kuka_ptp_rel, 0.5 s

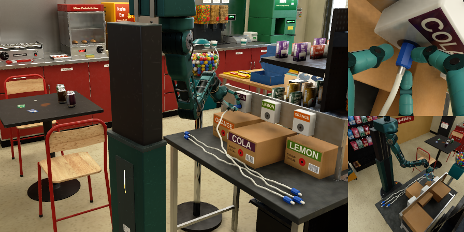R joints -24 19 99 -2 -73 98, 614 125 208, 69 -42 -59, -20 -89 40, 31, tips 0 -27 152, 14 8 152, -24 14 152. Torso joints 755. Base. Camera -854 -1046 739, 63 71 -31, 75 -66 0

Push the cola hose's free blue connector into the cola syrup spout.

PTP_REL {A1 -2.23, A2 -5.04, A3 20.04, A4 -3.18, A5 -14.99, A6 3.90}
GRIP(54.9)
SET_thumb({thumb_x 0.0, thumb_y -8.8, thumb_z 0.8})
SET_index({index_x 17.3, index_y 9.8, index_z 0.0})
SET_middle({middle_x -7.3, middle_y 3.8, middle_z -0.1})
